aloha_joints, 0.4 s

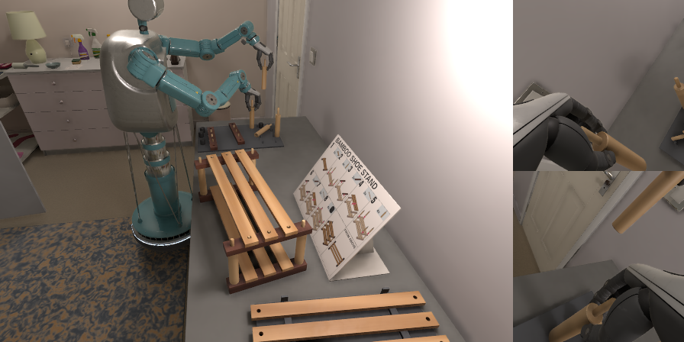R joints 56 4 -55 78 24 -73 32, 566 27 130, -1 0 -100, 92 39 0, 17, tips 15 27 124, 22 63 126, 4 56 125. L joints 80 16 -44 68 47 -84 14, 654 127 325, 0 0 -100, -94 35 0, 18, tips 15 -30 124, 21 -65 125, 4 -61 125. Torso joints 336. Base. Camera 250 -1546 767, 18 81 -55, 98 -21 0
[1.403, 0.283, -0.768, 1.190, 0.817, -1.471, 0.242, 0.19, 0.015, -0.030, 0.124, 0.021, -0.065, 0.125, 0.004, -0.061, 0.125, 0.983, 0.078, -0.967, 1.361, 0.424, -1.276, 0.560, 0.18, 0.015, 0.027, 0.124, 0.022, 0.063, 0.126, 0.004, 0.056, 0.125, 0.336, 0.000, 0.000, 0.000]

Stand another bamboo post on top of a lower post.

[1.386, 0.315, -0.763, 1.270, 0.804, -1.511, 0.304, 0.03, 0.016, -0.045, 0.120, 0.020, -0.054, 0.122, 0.004, -0.056, 0.123, 1.076, 0.082, -0.940, 1.436, 0.492, -1.408, 0.573, 0.03, 0.016, 0.038, 0.121, 0.021, 0.055, 0.123, 0.004, 0.054, 0.124, 0.335, 0.000, 0.000, 0.000]
